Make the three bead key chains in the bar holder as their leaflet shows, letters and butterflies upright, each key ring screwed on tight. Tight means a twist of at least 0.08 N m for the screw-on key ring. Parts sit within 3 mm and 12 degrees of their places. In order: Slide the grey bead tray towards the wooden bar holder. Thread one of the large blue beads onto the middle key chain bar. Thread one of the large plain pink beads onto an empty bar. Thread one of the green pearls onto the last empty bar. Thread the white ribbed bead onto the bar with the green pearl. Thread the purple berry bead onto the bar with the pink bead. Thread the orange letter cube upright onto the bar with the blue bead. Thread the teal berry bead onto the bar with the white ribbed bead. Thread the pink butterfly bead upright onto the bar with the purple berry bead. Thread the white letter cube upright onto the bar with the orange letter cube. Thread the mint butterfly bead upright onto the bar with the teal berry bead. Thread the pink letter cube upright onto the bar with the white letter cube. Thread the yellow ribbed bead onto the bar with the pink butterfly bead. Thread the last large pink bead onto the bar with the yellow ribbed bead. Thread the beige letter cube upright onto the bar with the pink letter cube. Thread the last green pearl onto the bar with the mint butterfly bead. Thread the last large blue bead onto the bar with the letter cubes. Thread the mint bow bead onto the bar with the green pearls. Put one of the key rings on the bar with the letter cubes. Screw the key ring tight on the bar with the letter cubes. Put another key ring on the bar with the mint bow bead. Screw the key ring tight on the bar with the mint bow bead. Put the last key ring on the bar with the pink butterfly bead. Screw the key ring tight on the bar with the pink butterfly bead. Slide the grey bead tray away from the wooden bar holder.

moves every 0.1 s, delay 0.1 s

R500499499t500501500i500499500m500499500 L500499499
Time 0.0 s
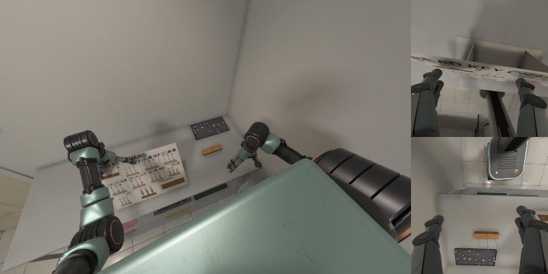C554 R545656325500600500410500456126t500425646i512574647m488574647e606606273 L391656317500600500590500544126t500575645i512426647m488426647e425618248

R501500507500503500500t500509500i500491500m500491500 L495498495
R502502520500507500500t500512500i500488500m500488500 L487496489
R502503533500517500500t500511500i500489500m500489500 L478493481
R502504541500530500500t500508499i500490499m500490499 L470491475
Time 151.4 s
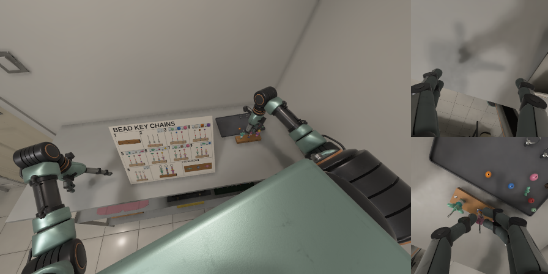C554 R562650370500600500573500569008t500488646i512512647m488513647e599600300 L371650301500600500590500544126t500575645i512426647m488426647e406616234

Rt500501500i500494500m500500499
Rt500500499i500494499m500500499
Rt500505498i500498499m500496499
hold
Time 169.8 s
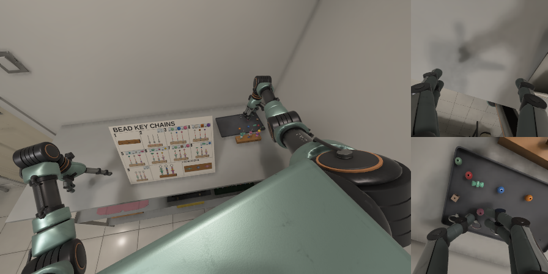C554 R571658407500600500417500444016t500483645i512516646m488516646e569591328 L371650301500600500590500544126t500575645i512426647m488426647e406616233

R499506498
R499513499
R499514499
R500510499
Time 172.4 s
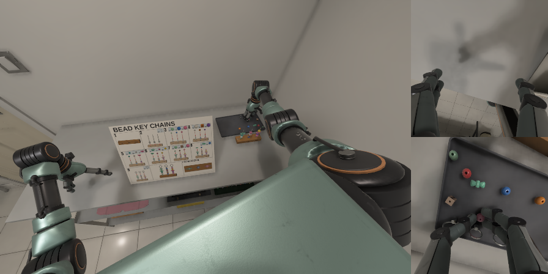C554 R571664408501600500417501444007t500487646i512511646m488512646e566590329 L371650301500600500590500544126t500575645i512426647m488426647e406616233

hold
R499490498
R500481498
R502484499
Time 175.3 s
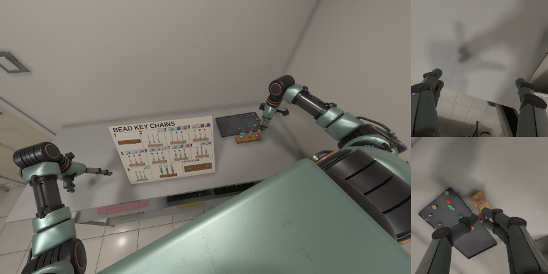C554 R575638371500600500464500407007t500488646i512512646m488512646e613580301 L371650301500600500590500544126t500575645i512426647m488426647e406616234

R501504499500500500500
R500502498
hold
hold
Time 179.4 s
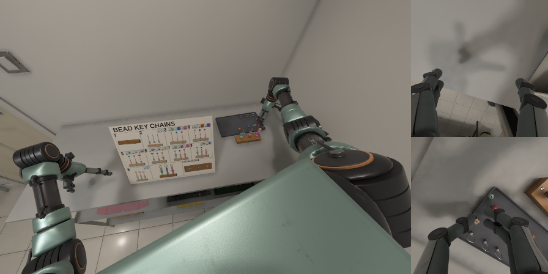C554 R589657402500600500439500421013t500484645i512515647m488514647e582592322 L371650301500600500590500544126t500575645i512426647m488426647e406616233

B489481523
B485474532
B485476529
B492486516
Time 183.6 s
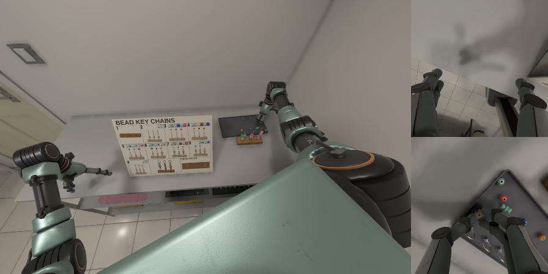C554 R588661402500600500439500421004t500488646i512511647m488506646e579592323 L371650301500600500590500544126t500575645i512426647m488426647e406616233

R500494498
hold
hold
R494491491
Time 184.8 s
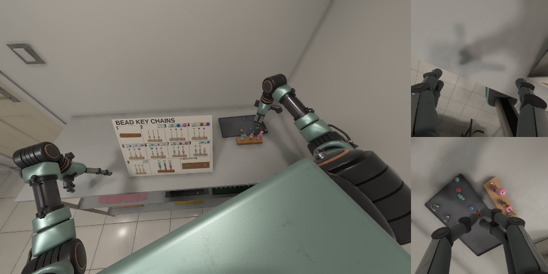C554 R570639377501600501457501410004t500488646i512511647m488507646e600594306 L371650301500600500590500544126t500575645i512426647m488426647e406616233

R477486468499495501500
R485497479499498501500
R493507490
R497508496
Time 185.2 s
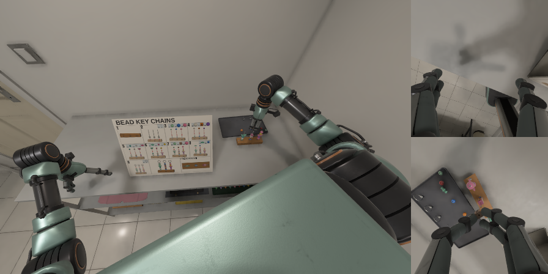C554 R562636366501600500464501407004t500488646i512511647m488507646e606590302 L371650301500600500590500544126t500575645i512426647m488426647e406616234

hold
hold
hold
hold
R503501498500499500500
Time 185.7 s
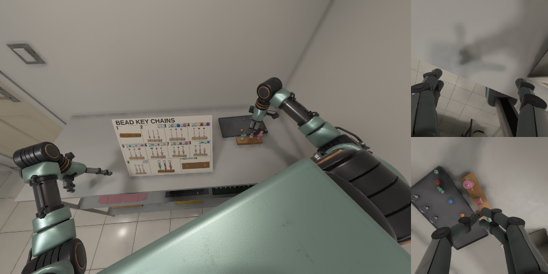C554 R561637366500600500464500407004t500488646i512511647m488507646e606592301 L371650301500600500590500544126t500575645i512426647m488426647e406616234

R506503497
R505505497
R502504498
R500502498
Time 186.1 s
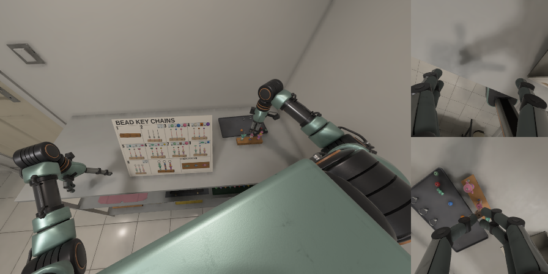C554 R563639365500600500465500407004t500488646i512511647m488507646e607590300 L371650301500600500590500544126t500575645i512426647m488426647e406616234

hold
hold
hold
R500498499
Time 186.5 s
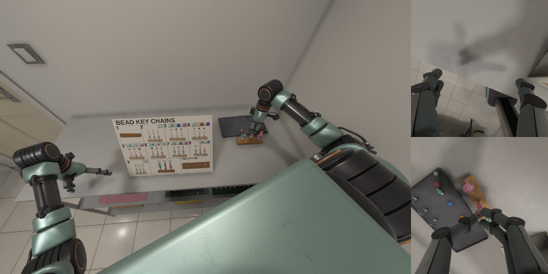C554 R563639365500600500465500407003t500488646i512510647m488507646e607591300 L371650301500600500590500544126t500575645i512426647m488426647e406616234

R499495499
R497494500
R495494501
R496496500
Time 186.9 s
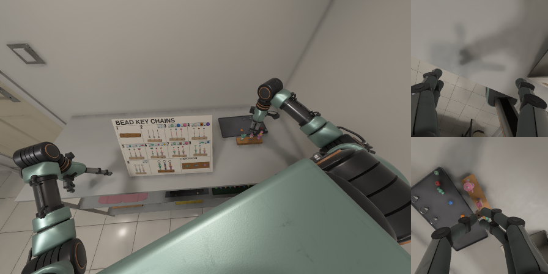C554 R562638366500600500465500407004t500488646i512510647m488507646e607591301 L371650301500600500590500544126t500575645i512426647m488426647e406616234

hold
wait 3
R501499499
hold
hold
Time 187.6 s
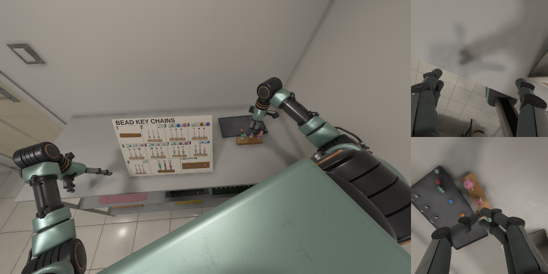C554 R561637366500600500465500407004t500488646i512510647m488507646e606592301 L371650301500600500590500544126t500575645i512426647m488426647e406616234

hold
R503501497
R506504496
R505505497
R501504498
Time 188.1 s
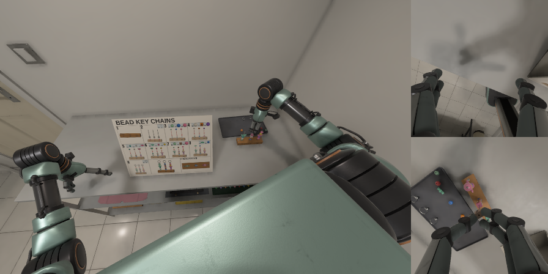C554 R562638365500600500465500406004t500488646i512510647m488507646e607590300 L371650301500600500590500544126t500575645i512426647m488426647e406616234

R500502499
R500500499
hold
hold
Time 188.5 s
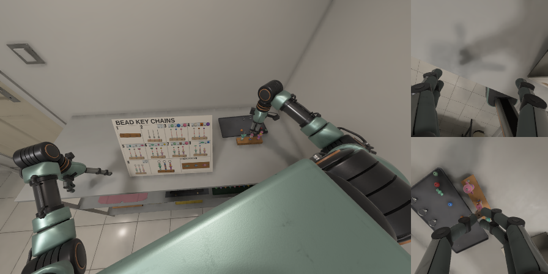C554 R563640365500600500464500407004t500488646i512510647m488507646e607591300 L371650301500600500590500544126t500575645i512426647m488426647e406616234

hold
R500506498
R500513499
R500514499500499500500
R500511499
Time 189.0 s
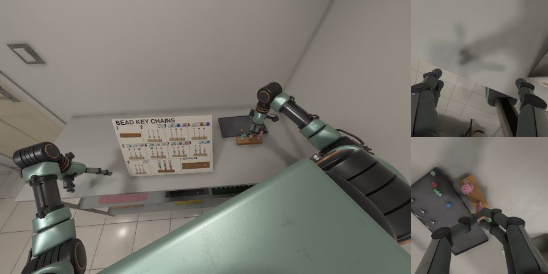C554 R563643365500600500465500406004t500488646i512510647m488507646e606593299 L371650301500600500590500544126t500575645i512426647m488426647e406616234

R500506499
R500501499501500500500
hold
R500499498
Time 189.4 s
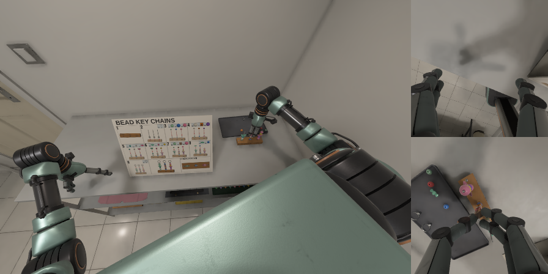C554 R563646365500600500465500406004t500488646i512510647m488507646e605595298 L371650301500600500590500544126t500575645i512426647m488426647e406616234

Rt500502499i500497499
Rt500501500i500499500
Rt500499500i500501500m500501500
Rt500498500i500502500m500503500
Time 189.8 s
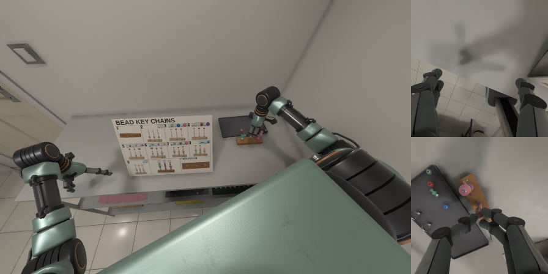C554 R563646365500600500465500406004t500487646i512511647m488507646e605595298 L371650301500600500590500544126t500575645i512426647m488426647e406616234

Rt500496500i500503500m500504500
Ri500503500
Rt500499500m500504501
Rm500504501
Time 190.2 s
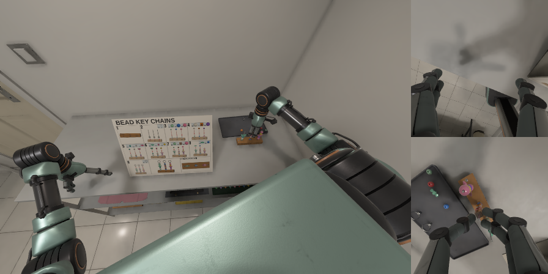C554 R563646365500600500465500406011t500484646i512514647m488510646e605595298 L371650301500600500590500544126t500575645i512426647m488426647e406616234

hold
hold
R500485499t500502499i500498499m500499500
R501472499500501500500m500499500
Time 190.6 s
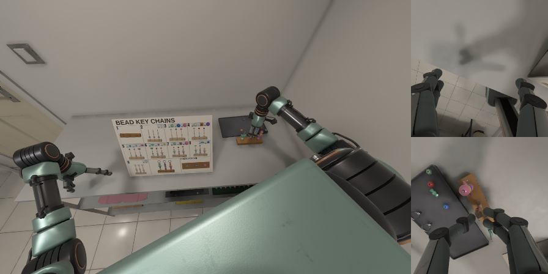C554 R563646365500600500465500406013t500484646i512515647m488513647e605595298 L371650301500600500590500544126t500575645i512426647m488426647e406616234

R506472502500507500500t500502500
R510481505500515500500i500499500
R515491508500527500500
R518499510500538500500
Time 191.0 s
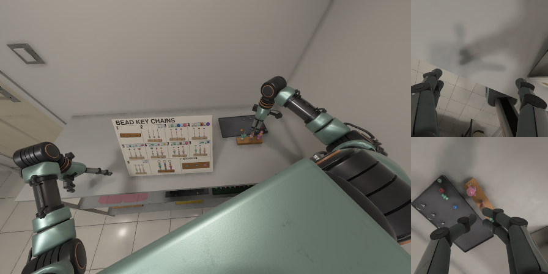C554 R566636367500600500450500413009t500486646i512513646m488512647e609587301 L371650301500600500590500544126t500575645i512426647m488426647e406616234

R517503509500543500500
R516504508501544500500
R515504507501543500500
R515505507500543500500
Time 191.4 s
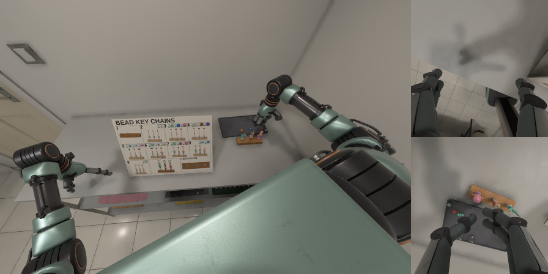C554 R573638371500600500408500460009t500486646i512513647m488512647e611583301 L371650301500600500590500544126t500575645i512426647m488426647e406616234

R514506507500543500500
R513506508500543500500
R514506508500543500500
R514506507501543499500
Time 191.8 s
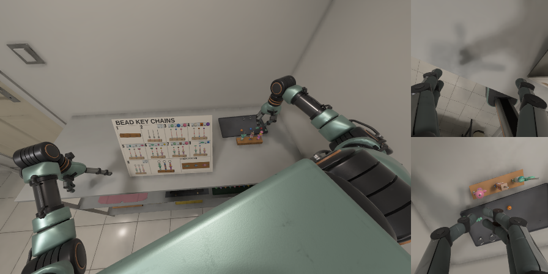C554 R579641375500600500403500524009t500486646i512513647m488512647e610584302 L371650301500600500590500544126t500575645i512426647m488426647e406616234

R514507507501544499500
R513508507500544500500
R513508507500543500500
R512508506501543500500
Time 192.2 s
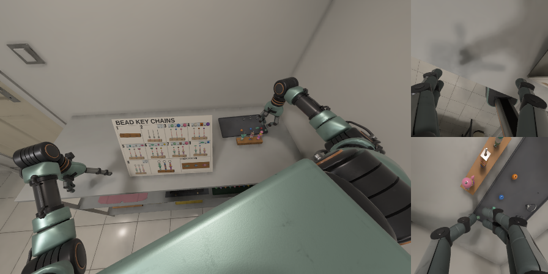C554 R585645379500600499438500579009t500486646i512513647m488512647e609586303 L371650301500600500590500544126t500575645i512426647m488426647e406616234

R513509506501544500500
R513509506500543500500
R513512508500542500500
R514517508501540499500
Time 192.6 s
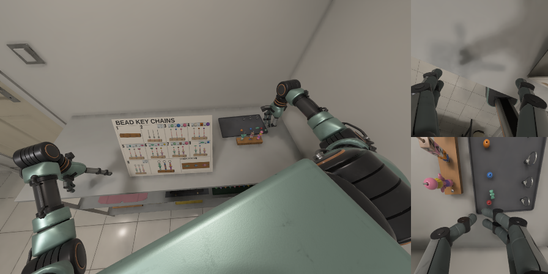C554 R591649383500600499499501600009t500486646i512513647m488512647e606588304 L371650301500600500590500544126t500575645i512426647m488426647e406616234

R511520506501527499500
R506519502500513500500
R503511500
R501503499
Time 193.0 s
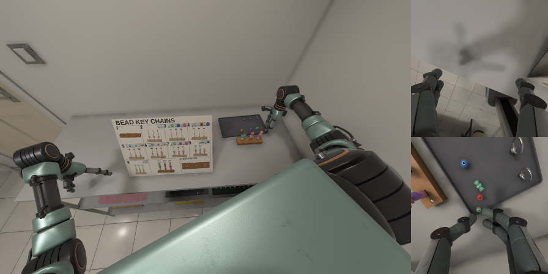C554 R595658385500600499533501594009t500486646i512513647m488512647e601592306 L371650301500600500590500544126t500575645i512426647m488426647e406616233

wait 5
R499498499
hold
hold
hold
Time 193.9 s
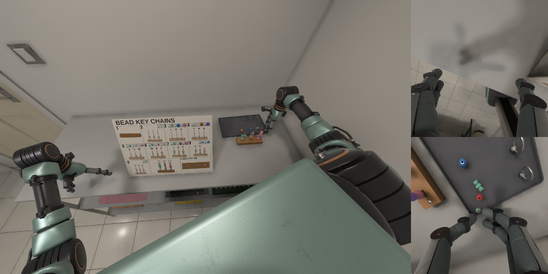C554 R595658385500600500533500594009t500486646i512513647m488512647e601593306 L371650301500600500590500544126t500575645i512426647m488426647e406616234

R500505498501501500500
R500511498
R500512498
R499509499
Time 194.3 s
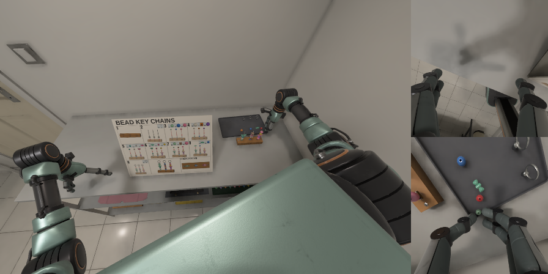C554 R595662385500600500534500594009t500486646i512513647m488512647e600594306 L371650301500600500590500544126t500575645i512426647m488426647e406616234

R499505500
R499502500
Rt500499500
hold
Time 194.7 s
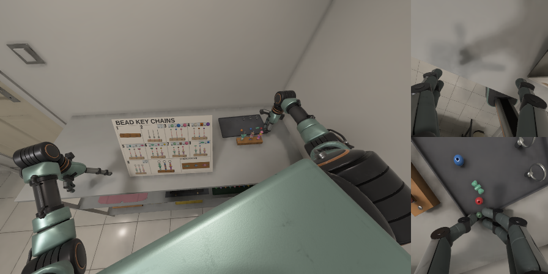C554 R595664385500600500534500594008t500487646i512513647m488512647e599596306 L371650301500600500590500544126t500575645i512426647m488426647e406616234

hold
R500499499
Rt500499500
R500499499
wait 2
R500499499t500504500i500495500m500495500
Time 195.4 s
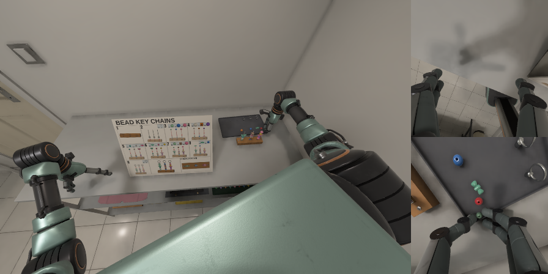C554 R595664386500600500534500594009t500486645i512512646m488512647e598596306 L371650301500600500590500544126t500575645i512426647m488426647e406616234

hold
Rt500505500i500495500m500495500
Rt500499500i500501500m500495500
Rt500502499i500498499m500499499
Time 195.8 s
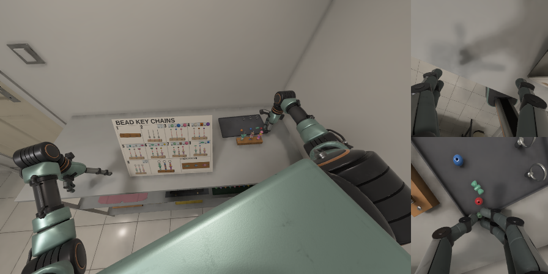C554 R595664386500600500534500594003t500489646i512510647m488508647e598596306 L371650301500600500590500544126t500575645i512426647m488426647e406616234

hold
Rt500504499i500496499
Rm500499500
Rm500499500
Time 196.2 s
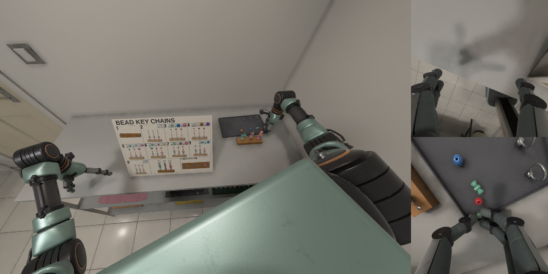C554 R595664386500600500534500594002t500489646i512509647m488507646e598596306 L371650301500600500590500544126t500575645i512426647m488426647e406616234

hold
hold
R500489499
R499481499
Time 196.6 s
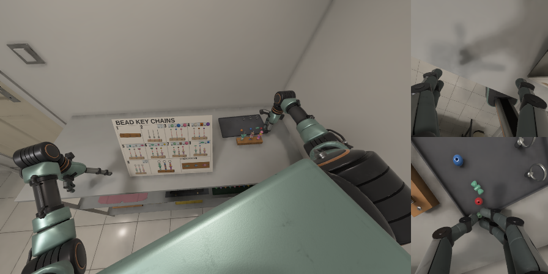C554 R595664386500600500534500594002t500489646i512509647m488507646e598596306 L371650301500600500590500544126t500575645i512426647m488426647e406616234

R498485498
R499494498499500500500
hold
hold
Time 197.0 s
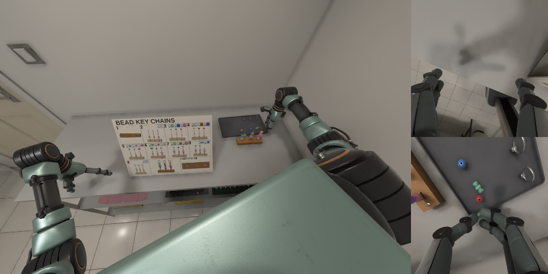C554 R595659386500600500534500594001t500490646i512510647m488506646e600594306 L371650301500600500590500544126t500575645i512426647m488426647e406616234

R488492498500498500500
R476483497500495500500
R465475493500489500500
R457471489500483500500
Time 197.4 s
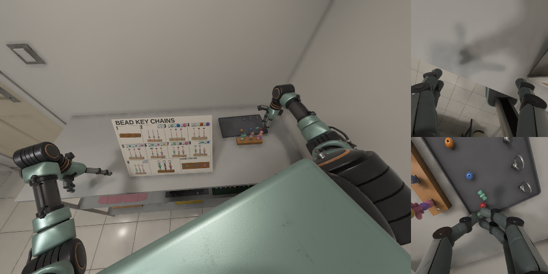C554 R588655385500600500528500596001t500490646i512510647m488506646e599594306 L371650301500600500590500544126t500575645i512426647m488426647e406616233

R455470484500479500500
R456469479500478500500
R457470473500478500500
R460472470500479501500
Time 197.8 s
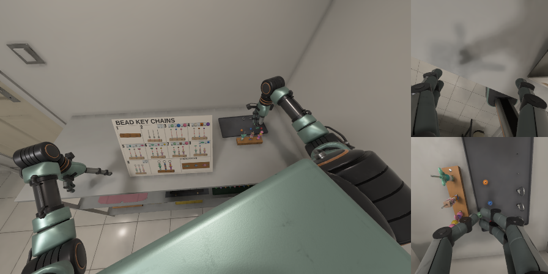C554 R568642378501600500497500600001t500490646i512510647m488506646e599596305 L371650301500600500590500544126t500575645i512426647m488426647e406616233

R467480470499484501500
R474488471499489500500
R485500480499495500500
R493508490
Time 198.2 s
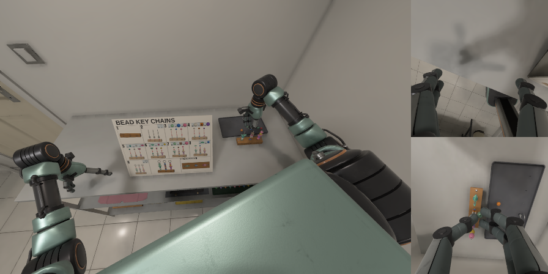C554 R555635366501600501476499597001t500490646i512510647m488506646e599598303 L371650301500600500590500544126t500575645i512426647m488426647e406616234

R498507496
hold
hold
hold
R499501498
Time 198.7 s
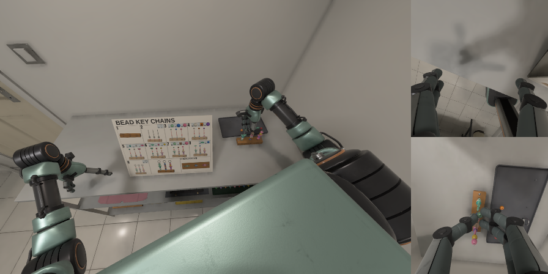C554 R554637365501600500476500597001t500490646i512510647m488506646e598600302 L371650301500600500590500544126t500575645i512426647m488426647e406616234

R497504497
R498506497
R499505498
R500502498
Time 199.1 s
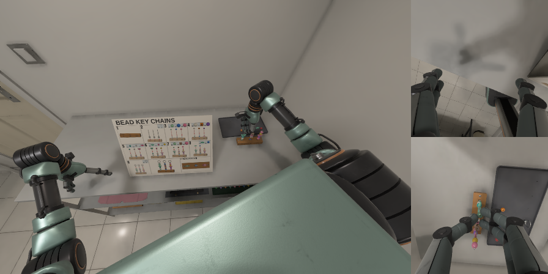C554 R553640364501600500476500597001t500490646i512510647m488506646e597601301 L371650301500600500590500544126t500575645i512426647m488426647e406616234

hold
hold
hold
R500505499
R500511499
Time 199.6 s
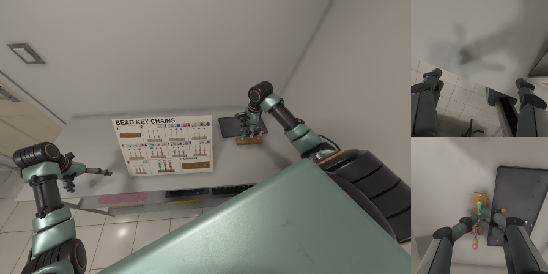C554 R553640364501600500476500597001t500490646i512510647m488506646e597602301 L371650301500600500590500544126t500575645i512426647m488426647e406616234

R500513499
R500510499
R501505499
hold
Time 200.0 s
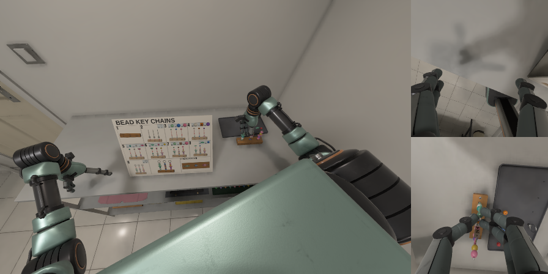C554 R553645364501600500476500597001t500490646i512510647m488506646e595604299 L371650301500600500590500544126t500575645i512426647m488426647e406616234

hold
hold
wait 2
R500500499
hold
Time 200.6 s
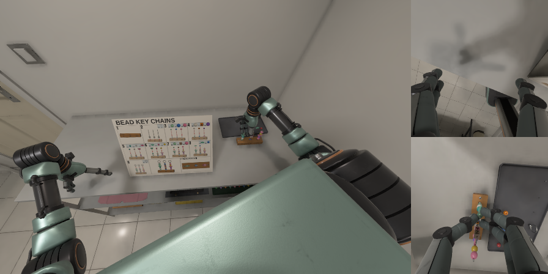C554 R553646364501600500476500597001t500490646i512510647m488506646e595604299 L371650301500600500590500544126t500575645i512426647m488426647e406616234

hold
Rt500501500i500497499
Ri500499500
Rt500499500i500501500m500501500
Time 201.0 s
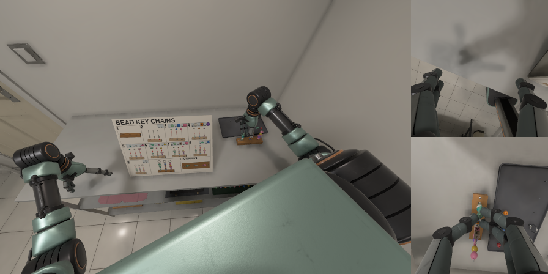C554 R553646364501600500476500597001t500489646i512510647m488506646e595604299 L371650301500600500590500544126t500575645i512426647m488426647e406616234

Rt500498500i500502500m500503500
Rt500496500i500504500m500504500
Rt500495500i500505500m500505500
Rm500506501
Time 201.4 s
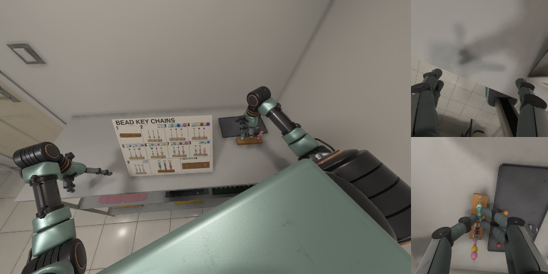C554 R553646364500600500476500597006t500487646i512512647m488508646e595604299 L371650301500600500590500544126t500575645i512426647m488426647e406616234

Rt500499500
Ri500500499
hold
Rm500501500
hold
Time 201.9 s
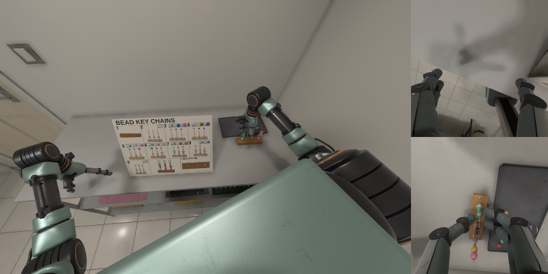C554 R553646364501600500476500597013t500484646i512514646m488514647e595604299 L371650301500600500590500544126t500575645i512426647m488426647e406616234

hold
R500486499
R501475500
R504474503500501500500
R507483507500503500500
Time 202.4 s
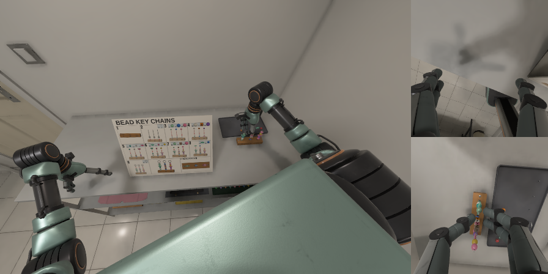C554 R553639364501600500476500597013t500484646i512514646m488514647e597602300 L371650301500600500590500544126t500575645i512426647m488426647e406616234

R515496518500509500500
R523509528500515500500
R527521533500518500500
R527529534501520500500
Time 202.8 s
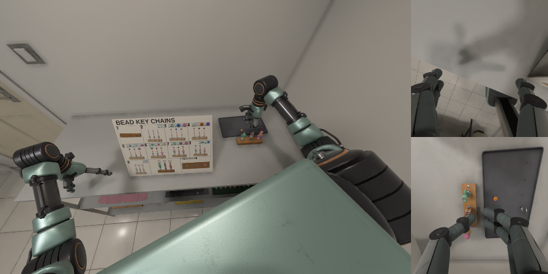C554 R561640374500600499493501600013t500484646i512514646m488514647e597599305 L371650301500600500590500544126t500575645i512426647m488426647e406616234

R523532529501519500500
R519532523501515500500
R512528513501509499500
R505521505
